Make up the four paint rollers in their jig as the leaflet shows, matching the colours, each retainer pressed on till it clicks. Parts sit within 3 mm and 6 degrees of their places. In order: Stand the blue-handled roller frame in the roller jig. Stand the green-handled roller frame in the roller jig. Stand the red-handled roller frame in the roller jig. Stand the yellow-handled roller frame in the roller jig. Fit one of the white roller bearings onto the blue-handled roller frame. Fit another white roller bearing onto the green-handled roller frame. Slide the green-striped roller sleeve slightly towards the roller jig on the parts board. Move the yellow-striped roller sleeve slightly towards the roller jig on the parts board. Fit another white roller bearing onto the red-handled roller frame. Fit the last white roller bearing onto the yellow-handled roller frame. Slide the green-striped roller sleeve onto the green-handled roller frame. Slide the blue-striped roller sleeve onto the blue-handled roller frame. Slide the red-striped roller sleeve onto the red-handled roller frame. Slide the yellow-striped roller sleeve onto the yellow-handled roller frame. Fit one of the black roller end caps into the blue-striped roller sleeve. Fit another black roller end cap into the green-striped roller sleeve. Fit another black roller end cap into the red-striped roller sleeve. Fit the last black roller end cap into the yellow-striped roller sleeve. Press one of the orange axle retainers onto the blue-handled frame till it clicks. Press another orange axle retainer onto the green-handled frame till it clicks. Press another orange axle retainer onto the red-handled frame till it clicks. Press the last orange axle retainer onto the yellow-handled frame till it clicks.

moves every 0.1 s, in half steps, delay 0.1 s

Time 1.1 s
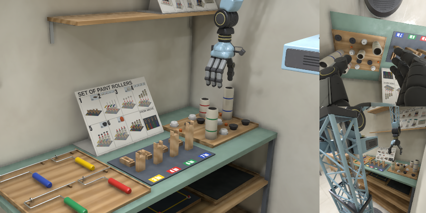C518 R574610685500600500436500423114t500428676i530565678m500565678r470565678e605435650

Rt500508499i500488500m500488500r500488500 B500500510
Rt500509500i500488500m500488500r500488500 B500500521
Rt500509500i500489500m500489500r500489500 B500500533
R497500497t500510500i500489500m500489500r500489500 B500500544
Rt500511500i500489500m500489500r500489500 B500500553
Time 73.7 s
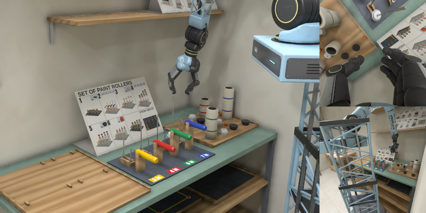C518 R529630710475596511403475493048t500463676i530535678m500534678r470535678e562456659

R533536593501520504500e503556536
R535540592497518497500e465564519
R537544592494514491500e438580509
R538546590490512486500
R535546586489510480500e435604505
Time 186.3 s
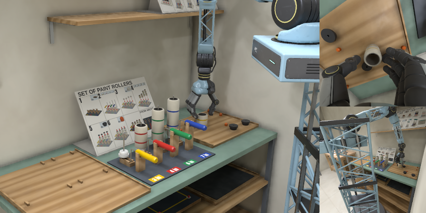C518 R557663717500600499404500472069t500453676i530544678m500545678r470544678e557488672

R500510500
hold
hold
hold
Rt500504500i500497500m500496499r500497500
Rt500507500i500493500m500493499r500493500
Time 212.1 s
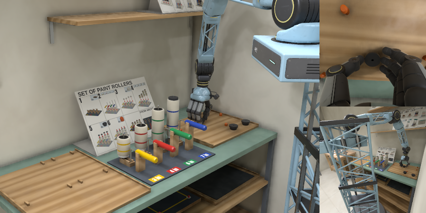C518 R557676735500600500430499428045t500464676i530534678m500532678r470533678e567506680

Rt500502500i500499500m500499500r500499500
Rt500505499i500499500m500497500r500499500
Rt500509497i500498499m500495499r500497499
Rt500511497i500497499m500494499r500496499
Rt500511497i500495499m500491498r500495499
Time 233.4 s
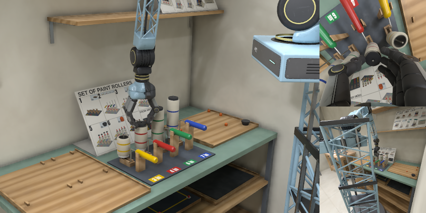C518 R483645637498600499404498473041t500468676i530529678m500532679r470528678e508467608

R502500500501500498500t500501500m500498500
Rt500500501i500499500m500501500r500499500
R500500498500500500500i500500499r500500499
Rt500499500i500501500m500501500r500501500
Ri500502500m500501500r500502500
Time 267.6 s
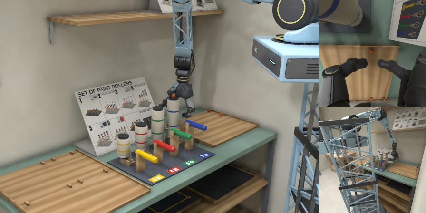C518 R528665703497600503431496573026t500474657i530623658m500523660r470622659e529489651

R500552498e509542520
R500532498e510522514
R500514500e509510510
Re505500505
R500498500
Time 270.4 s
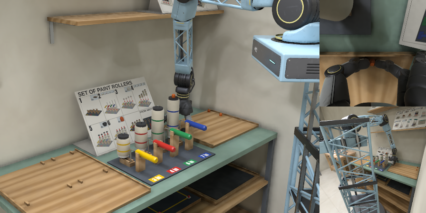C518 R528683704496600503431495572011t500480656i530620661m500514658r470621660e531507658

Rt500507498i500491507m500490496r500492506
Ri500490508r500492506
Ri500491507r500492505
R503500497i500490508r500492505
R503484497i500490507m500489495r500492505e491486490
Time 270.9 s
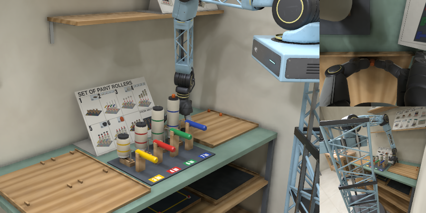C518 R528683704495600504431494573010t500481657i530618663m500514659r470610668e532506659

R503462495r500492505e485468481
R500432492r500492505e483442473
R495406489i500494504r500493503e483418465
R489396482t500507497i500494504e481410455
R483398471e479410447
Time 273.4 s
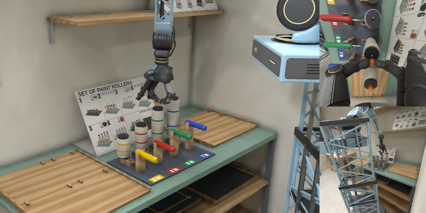C518 R502630657496600504428495570010t500481657i530605672m500514660r470595676e516455610

hold
R498500499498500499500
R495502495493500498500
R492502492492500494500
R490502492492500494500
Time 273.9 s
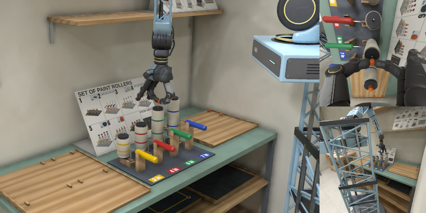C518 R501631656497600500428498570010t500481657i530605672m500514660r470595676e515456609

R492504494492500494500
R498504499
R500506500
R502508500
R500510498
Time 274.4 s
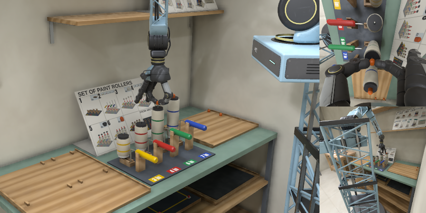C518 R500632655501600496428503570010t500481657i530605672m500514660r470595676e511461605

R498510499
R498510499
R500508500
R500510500
R500508500
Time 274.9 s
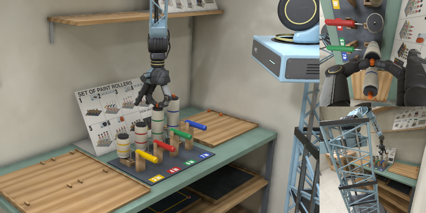C518 R500634655501600496428503570010t500481657i530605672m500514660r470595676e510462606

hold
R500502500
hold
hold
hold
R500500502
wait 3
R500500500t500503498i500502499m500495497
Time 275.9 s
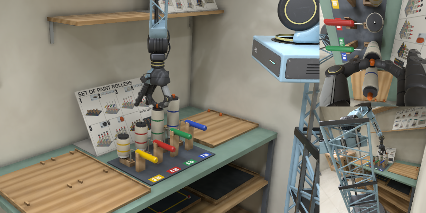C518 R500635655501600496428503570010t500481657i530605672m500514660r470595676e510463607

R500498500t500500499i500501500m500499500
R500496500t500499500m500501500
R500494500
R500484500t500499500m500501500e498492484
R500470500i500501499m500501500r500502499e501482479
R505454505t500495500i500506496m500506500r500509496
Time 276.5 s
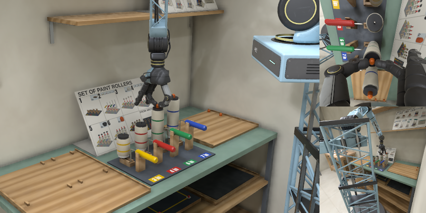C518 R500632655501600496428503570013t500479657i530605673m500515660r470595676e511460604

R519448518502500500500t500494501i500508495m500508500r500519490
R540462546504498499500t500496501i500515489r500520488
R556482571505496497500i500510493r500516489
R566494585505498497500i500508494r500512491
R568498584505498497500i500509493r500509493e520506551
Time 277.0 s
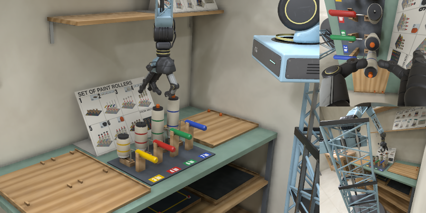C518 R509623667502600500427502568026t500474658i530616664m500523660r470617663e517455610

R569500582506498499500e523508552
R567500581508498498500r500502498e526508555
R567500582508498498500i500504496e530506556
R567500582508498498500
R569500582508498498500
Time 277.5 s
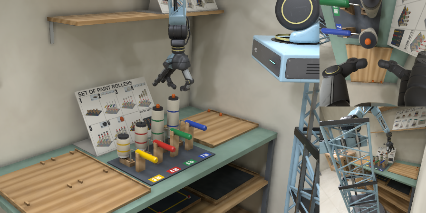C518 R525623687503600505426499567026t500474658i530622660m500524660r470624658e522456622

R567498582508496498500i500504496
R567500582505496497500i500503497
R567500582505498497500
R567500582508498498500e535516551
R567504581508498498500i500503497e537518553
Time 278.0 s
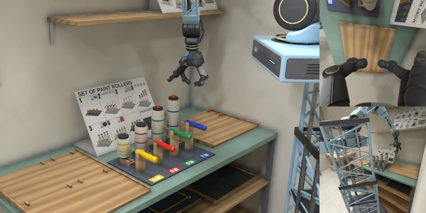C518 R543623710505599510424497565026t500474658i530621661m500524660r470624657e532459638

R567512581508498498500e538524557
R565522581508498498500e541530558
R564536577508498498500i500503497e544540561
R561546572508498498500e544548561
R555556567506498501500i500503497e544554561
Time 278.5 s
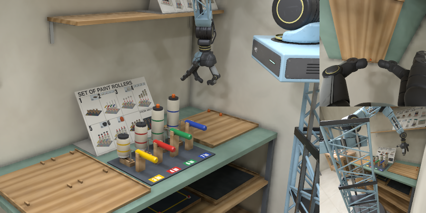C518 R561628732507598516423495563026t500474658i530619662m500524660r470624657e542468653

R550566564506498501500i500503497
R547574559506498499500i500503497
R544580553506498499500i500503497
R541582552506498501500i500504496
R541584552506498501500
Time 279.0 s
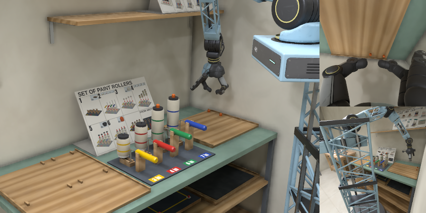C518 R575647749508598520422494562026t500474658i530616664m500524660r470624657e552486668

R541584552506498501500i500506495
R540580548506498501500
R535570541506498501500e535576526
R527558535506498499500i500505496e525566517
R518542524i500505496e521546511
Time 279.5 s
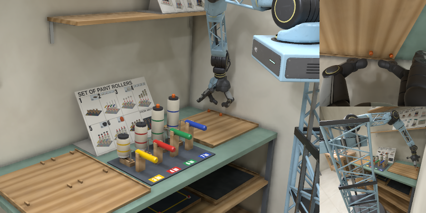C518 R587670764508597524420492560026t500474658i530618663m500524660r470624657e564512679

R512524516i500505496e516524506
R506510507i500504496e509510504
Ri500503497e505504503
hold
hold
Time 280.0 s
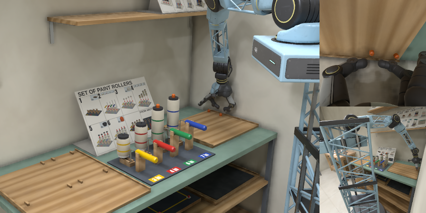C518 R589674767508596525420491560026t500474658i530623658m500524660r470624657e566516680

hold
R497512497
R495524495
R495532495
R496532499
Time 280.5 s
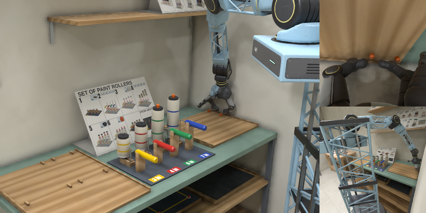C518 R588678766508596525420491560026t500474658i530624657m500524660r470624657e566519680

R500526498
R502518500502500501500
hold
R500504500
Rt500499501
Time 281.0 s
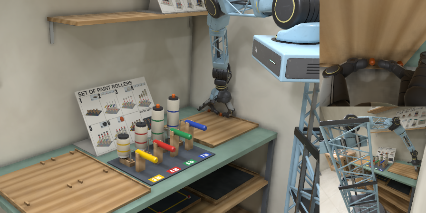C518 R588683766508596526420490560025t500475657i530624657m500524660r470624657e567523681

hold
Rt500500501m500498500
Rt500504501m500495500
Rt500507501m500491500
Rt500509501m500495500
Rt500503501m500495500
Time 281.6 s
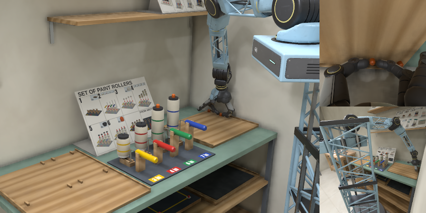C518 R588683766508596526420490560013t500481657i530624657m500517660r470624657e567523681

Rt500497501m500499500
Rt500497500i500498502m500495498r500498502
Rt500500498i500493506m500492495r500493506
Rt500503498m500491495
R500502498i500492506r500492506
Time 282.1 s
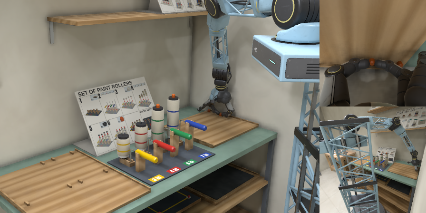C518 R588683766508596526420490560011t500480656i530621660m500514659r470621660e567523681

Rt500505499i500492506m500492497r500492506
Ri500492506r500492506
Ri500492505r500492505
R500498498i500492505r500492505
R500482498i500492505r500492505
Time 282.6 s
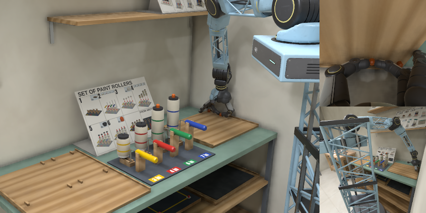C518 R588683766507596527420490560010t500481657i530612667m500514659r470609669e568523681

R497460495t500505498i500492505m500491496r500492505
R483432481i500492505m500492497r500493504e470434487
R471416464t500504499i500492505m500493497e459410477
R460410452t500503499i500493503m500494498e460398471
R459410448t500504499i500496502m500493497r500498501
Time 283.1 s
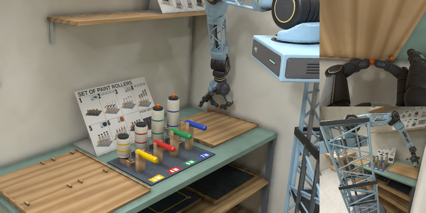C518 R584668761507596527420489559010t500481657i530600674m500514660r470599675e564509679

R456412447498500499500t500505498m500492496
R454412445i500497501m500491495
R454414445t500506497i500498501
R456412445i500498501m500490495r500499500
R458414444i500499500
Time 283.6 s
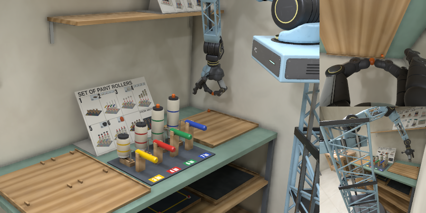C518 R570642745507596527420490559009t500481657i530595676m500514660r470597676e553477665

R456414445r500499500
R451418442r500498501e445432425
R448424438e443438419
R442434432e445446417
R439444426e444454415
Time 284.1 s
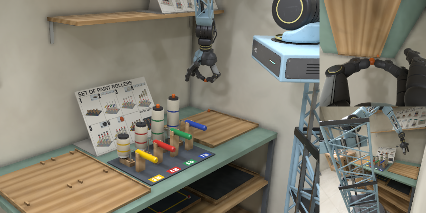C518 R559622730507596527420490559009t500481657i530594676m500514660r470595676e544461650

R434458421e442462415
R431470418e442472415
R430482416e445482417
R428492415e445490419
R428498415m500492496e445496419
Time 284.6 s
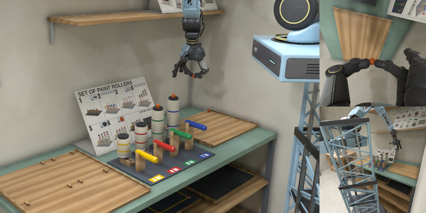C518 R541614708508596526420490559009t500481657i530594676m500514660r470595677e531451629

R430500414498498500500m500491495e447500416
R428502415t500506497m500490495e450502413
R430500414m500492496
R428500415m500491495
R428502415m500490495
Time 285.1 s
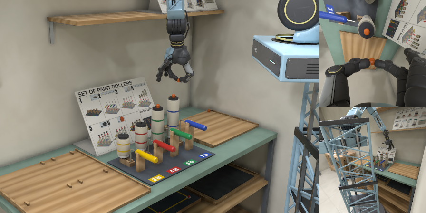C518 R522613685507596526420490559009t500481657i530594676m500514660r470595677e518450606

R430506416
R430510416
R431522418
R431534420e463540414
R436546423e463548425
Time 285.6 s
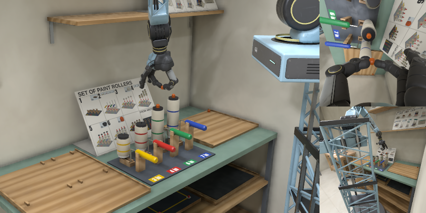C518 R501618660507596526420491559009t500481657i530594676m500513660r470595677e506457577

R441556428e464554437
R446568437e466562453
R451576442
R457572451
R468560460
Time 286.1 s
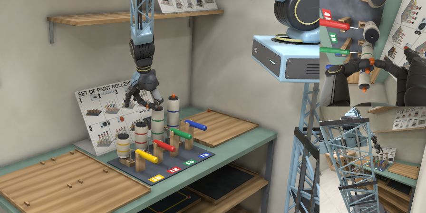C518 R488634644508596526420491559009t500481657i530594676m500513660r470595677e498470564

R479542472
R486526485
R494512493m500492496
Rt500504498m500495498
R500498500t500503499i500503499m500496499r500503498
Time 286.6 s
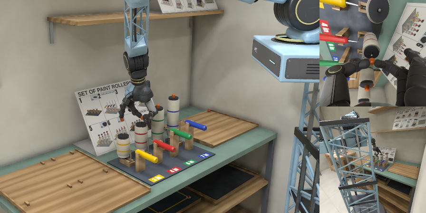C518 R484643639508596526420491559009t500481657i530594676m500514660r470595677e495479560

Ri500505498r500505497
Ri500506497m500495498r500506497
Ri500505497m500495497
Ri500504498r500504498
hold
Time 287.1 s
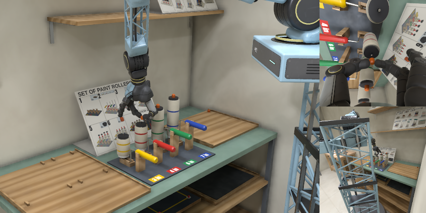C518 R484642639507596526420491559010t500481658i530600673m500514661r470601674e495479561

Ri500503499r500503498
R499502496501498504500
R496502493499498506500
R494500493500500508500
R494500491500500508500
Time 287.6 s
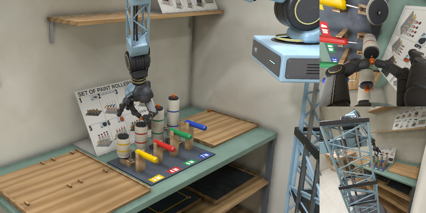C518 R483643638504597526419488558010t500481658i530604672m500514661r470604672e496477564

R497502495
R500504498
R500508500
R500510500
R500512500
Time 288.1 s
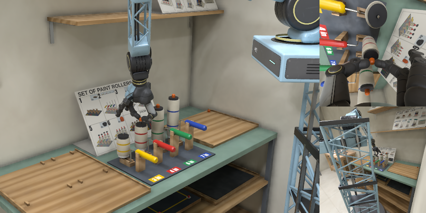C518 R482644637502597526420486558010t500481658i530604672m500514661r470604671e497474569

R500512500498500500500
R500510502
R500510502
R500508500
R500506500m500494497
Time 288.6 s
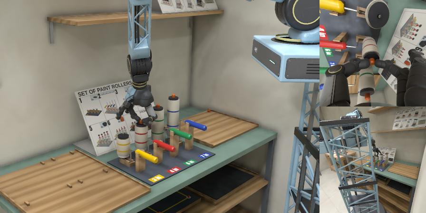C518 R483647637502597525420486558010t500481657i530604672m500514661r470604671e496476572

Rt500504498i500498501m500493497r500498501
Ri500496502m500492496r500495503
Rt500505498i500495502m500491496r500493504
Rt500506497i500495502m500490495r500494503
R500502500i500495502m500489495r500496502
